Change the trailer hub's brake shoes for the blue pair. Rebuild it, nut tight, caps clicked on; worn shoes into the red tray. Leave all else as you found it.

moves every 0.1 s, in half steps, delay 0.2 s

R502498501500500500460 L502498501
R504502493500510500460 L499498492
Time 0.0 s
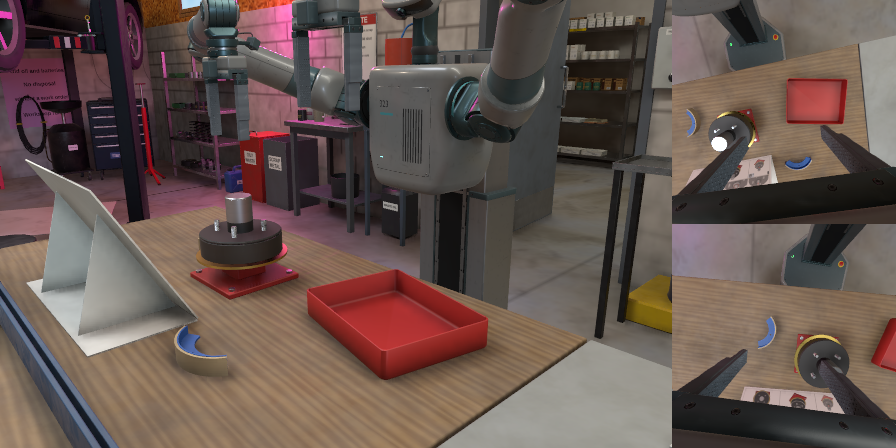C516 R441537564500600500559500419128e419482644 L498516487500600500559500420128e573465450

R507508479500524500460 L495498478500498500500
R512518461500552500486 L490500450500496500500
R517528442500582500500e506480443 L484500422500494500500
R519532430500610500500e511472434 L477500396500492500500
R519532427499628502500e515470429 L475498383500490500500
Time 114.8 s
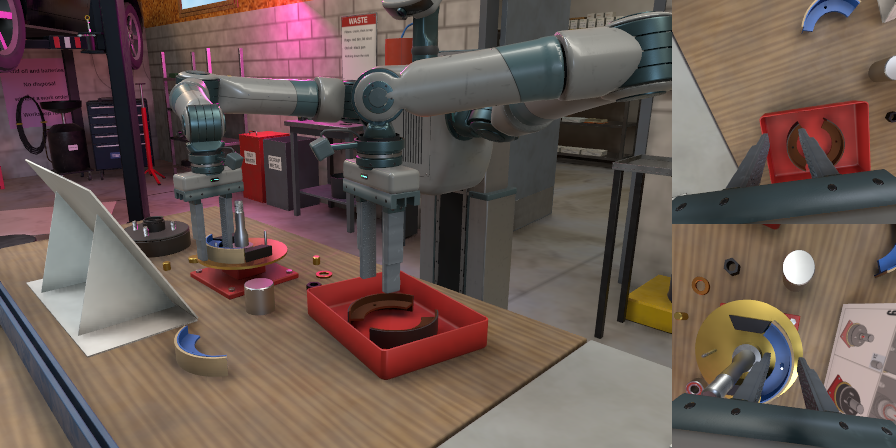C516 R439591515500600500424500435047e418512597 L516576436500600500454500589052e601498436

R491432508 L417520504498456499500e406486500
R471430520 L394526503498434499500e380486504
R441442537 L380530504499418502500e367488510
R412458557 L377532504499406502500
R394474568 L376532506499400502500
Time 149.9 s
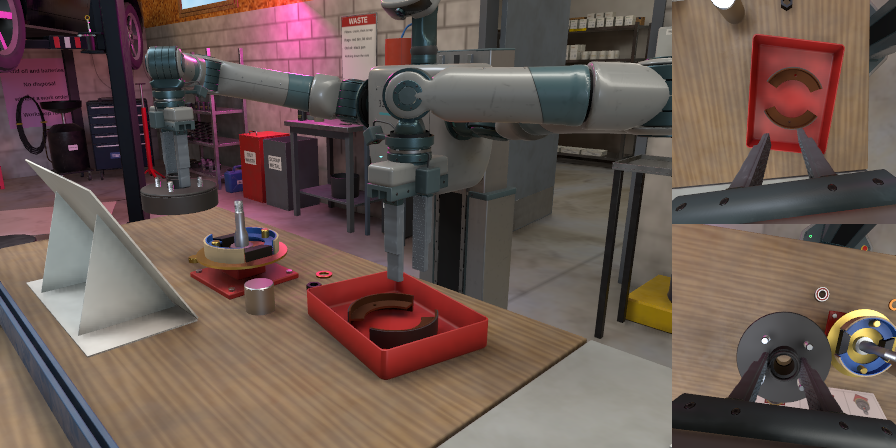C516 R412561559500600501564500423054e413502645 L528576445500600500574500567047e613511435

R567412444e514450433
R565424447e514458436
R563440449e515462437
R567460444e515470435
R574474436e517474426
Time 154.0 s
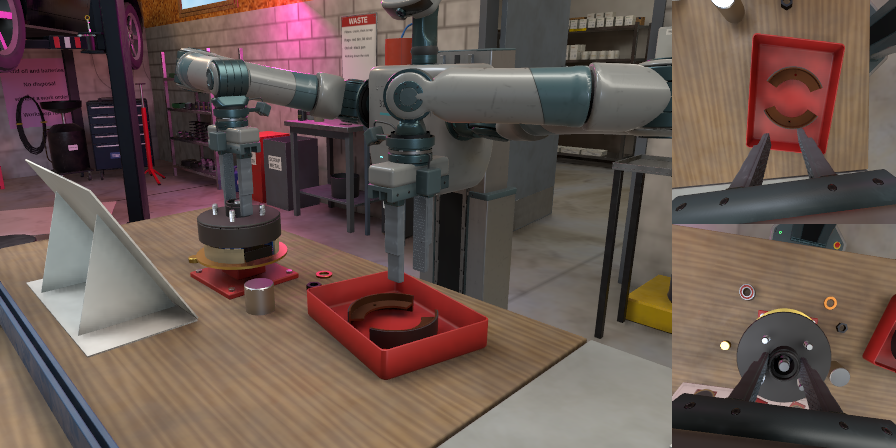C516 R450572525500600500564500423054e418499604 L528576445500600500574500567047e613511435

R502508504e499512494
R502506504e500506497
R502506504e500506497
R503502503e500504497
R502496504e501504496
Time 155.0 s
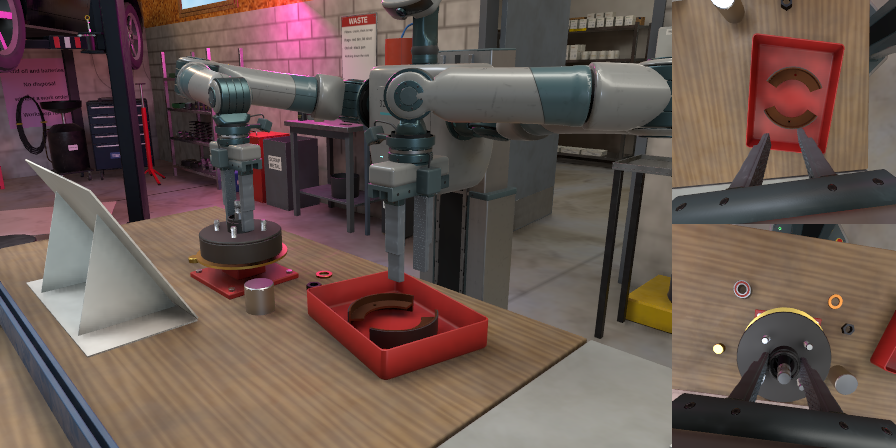C516 R451579525500600500564500423054e417504603 L528576445500600500574500567047e613511435

Re502500494
R502506504500500500512e502498494
hold
R502506504
R500486503
R500462503
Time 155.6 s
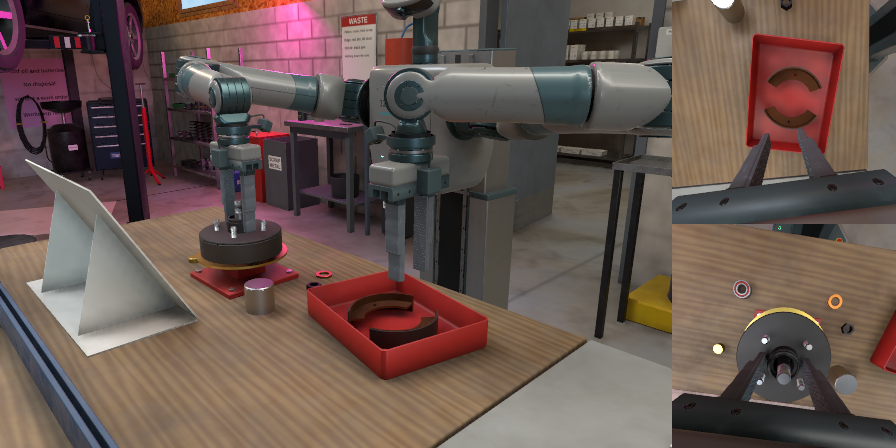C516 R451579525500600500564500423066e417503603 L528576445500600500574500567047e613511435

R500426503
R501402506
R501398514500498500500
R504410529500496500500
R507434560500490500500e498462550
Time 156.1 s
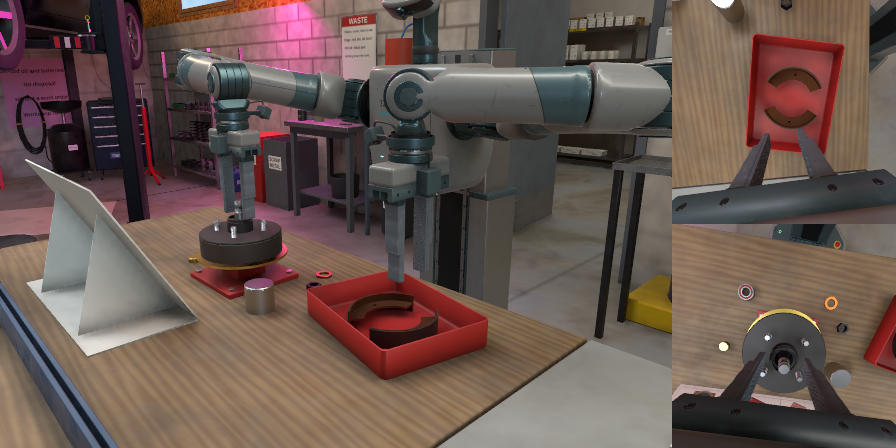C516 R451570525500600500564500423066e418498604 L528576445500600500574500567047e613511435

R511456590500486500500
R514482600500484500500
R514508592500482500500 L500496503500500500500
R512544586501480498500
R511574584501476498500
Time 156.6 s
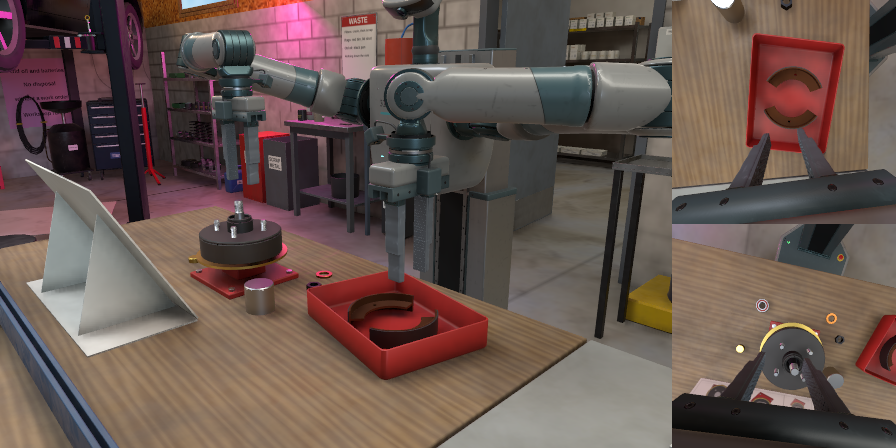C516 R452556538500600499569500428066e417490616 L528576445500600500574500567047e613511435

R512594588501474498500e480558564
R513600591501472498500
R513600581500472500500
R510602566500474500500
R508608550500478500500
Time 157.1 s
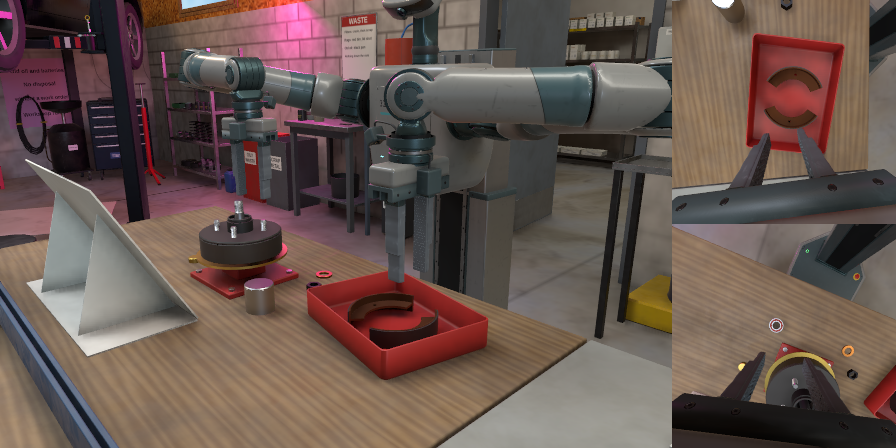C516 R454571556500600499581500441066e413500631 L528576445500600500574500567047e613511435

R506612539502482501500e491570521
R504594529502486501500 L500498503
R505570519500490500500
R501538511
hold
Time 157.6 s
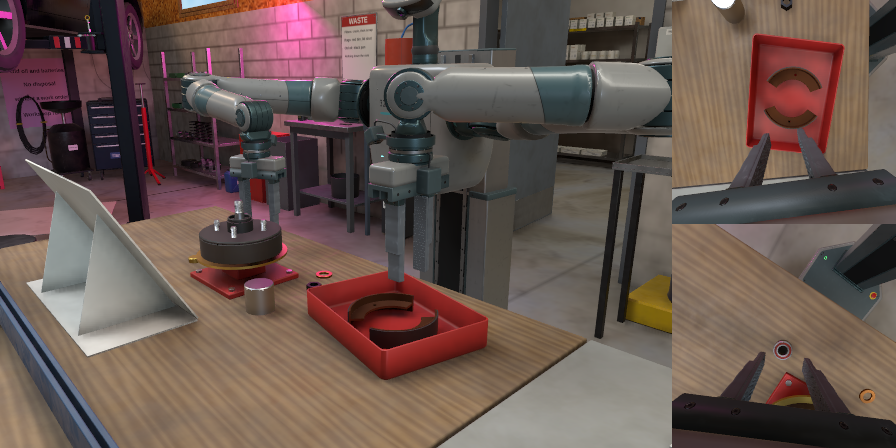C516 R456595567500600500589500455066e411515638 L528576445500600500574500567047e613511435

R500502503
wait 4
R499498502
hold
R500500500
hold
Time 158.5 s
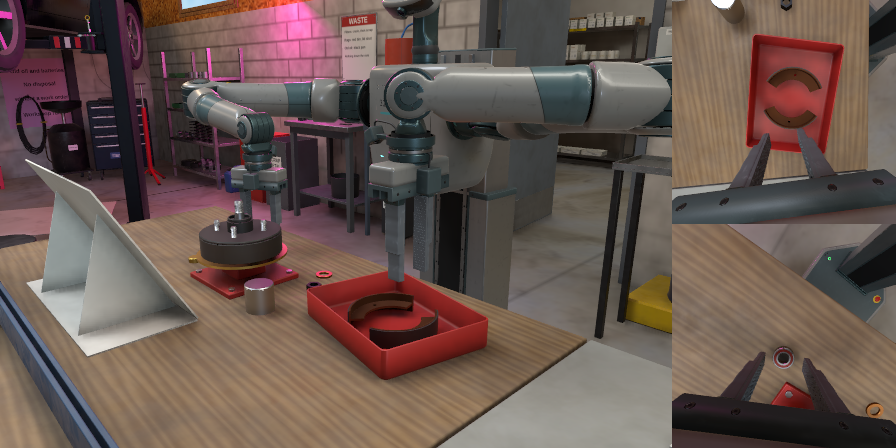C516 R456600568500600500590500457066e411518639 L528576445500600500574500567047e613511435

hold
R500498503
R500500503500500500496
R500508503
R500520503
R500524503
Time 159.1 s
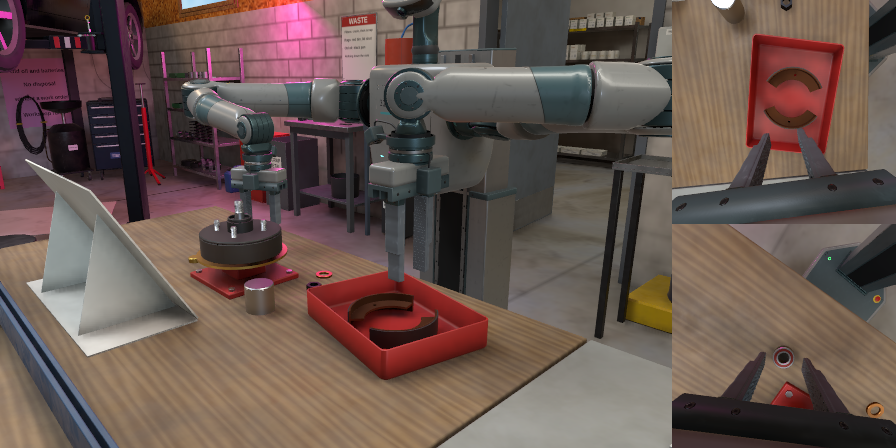C516 R456600568500600500590500457062e411519639 L528576445500600500574500567047e613511435

R500524503
hold
hold
hold
hold
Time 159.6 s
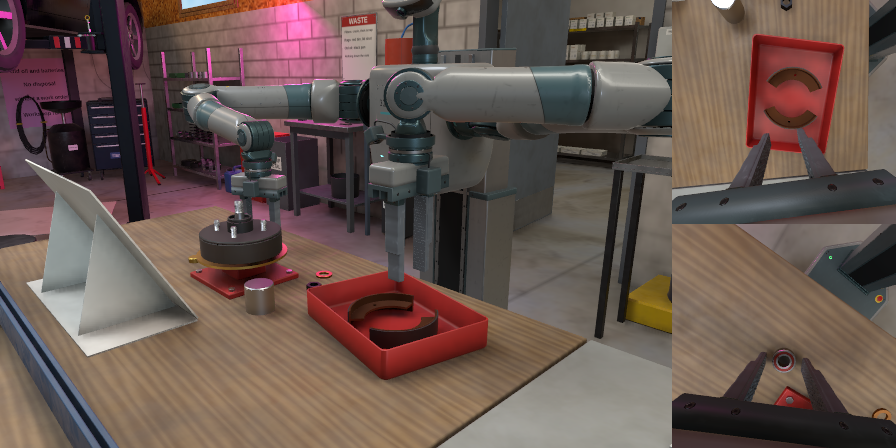C516 R456604568500600500590500457062e410522638 L528576445500600500574500567047e613511435

R500500503500498500460
R500500503500500500460
R500500503500500500460
R502498501500500500490
R502492501500500500490
R502480501500500500490
R500458503
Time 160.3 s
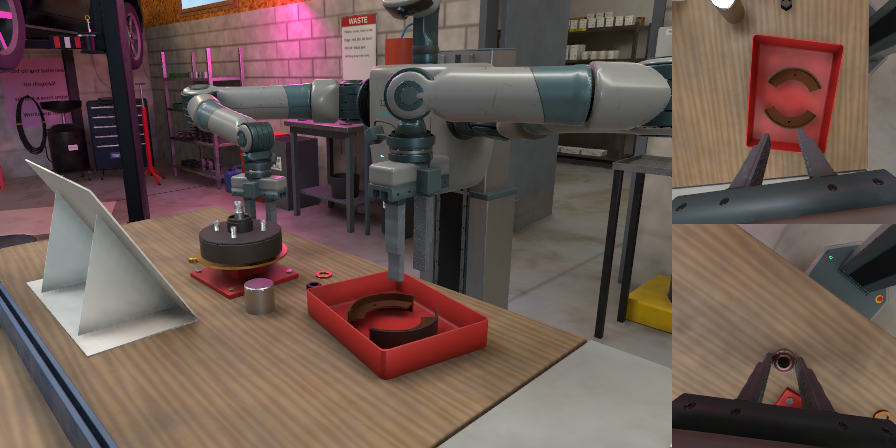C516 R456605568500600500590500457041e410522638 L528576445500600500574500567047e613511435

R500436503e503454503
R499410494
R499390479
R498378462
R493380445
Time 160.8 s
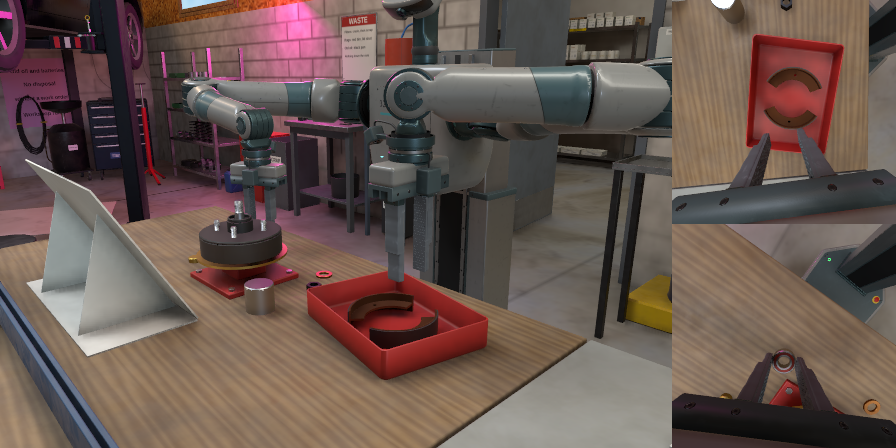C516 R456595568500600500590500457041e411515639 L528576445500600500574500567047e613511435

R492390428e512430442
R491398414
R490406403
R489410397
R487430396
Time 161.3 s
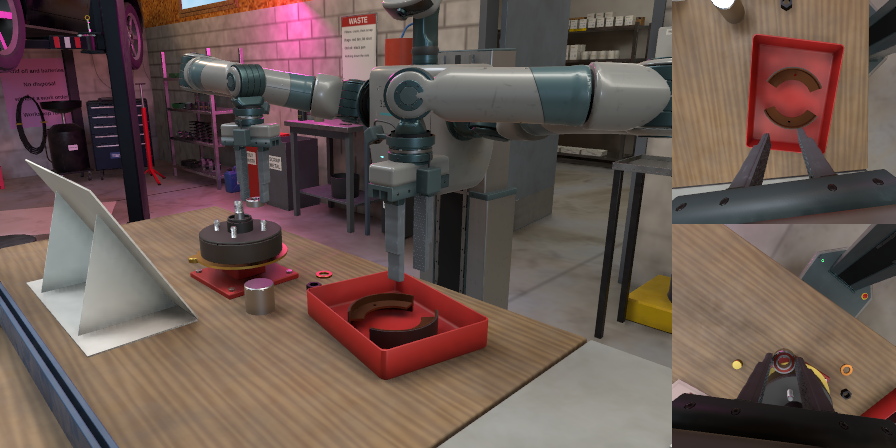C516 R454571555500600500590500457041e413500629 L528576445500600500574500567047e613511435

R487458393
R488488405e521494416
R490504421
R492508450
R495504475
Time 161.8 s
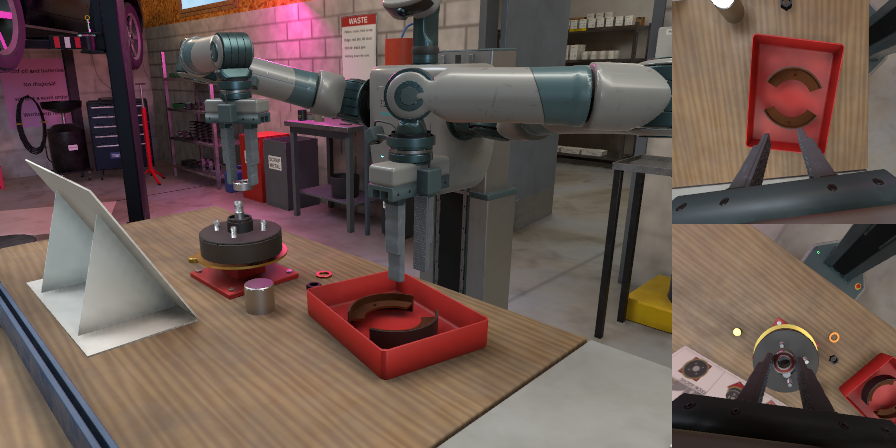C516 R452558532501600501590500457041e418493610 L528576445500600500574500567047e613511435

hold
hold
hold
hold
R500508503
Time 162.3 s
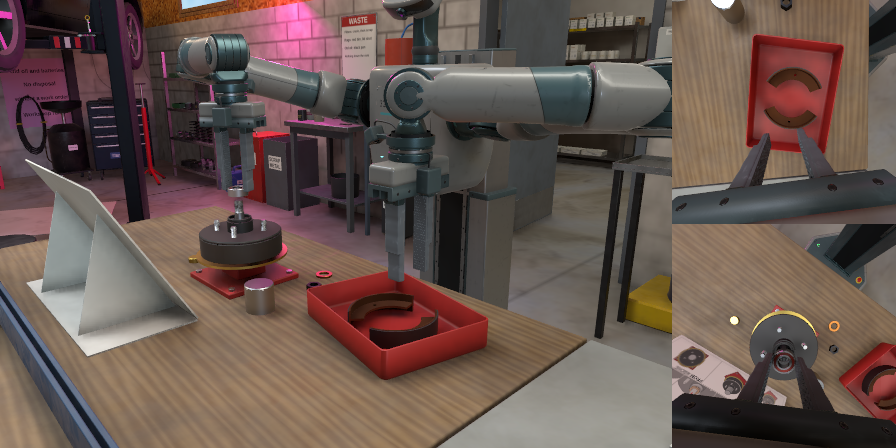C516 R451559525500600500590500457041e419493605 L528576445500600500574500567047e613511435

R500516503
R499526504
R499532504
R500544503
R502552504
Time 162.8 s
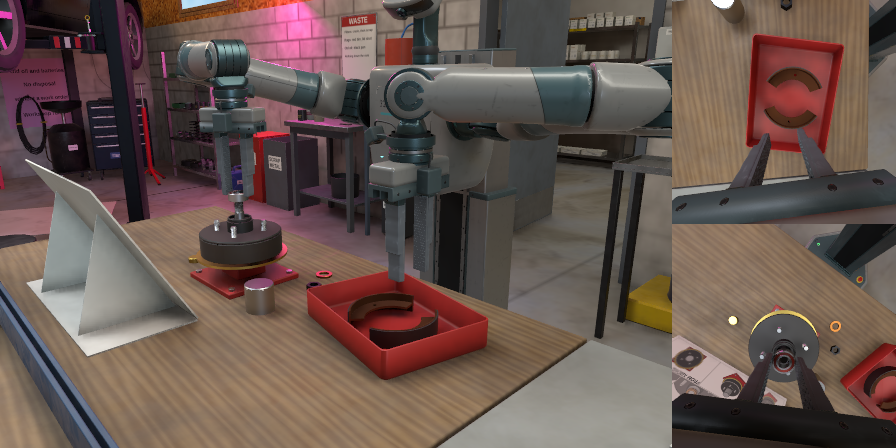C516 R451562525500600500590500457041e419495604 L528576445500600500574500567047e613511435

R502548504
R500534503
R500518503
hold
R502500504
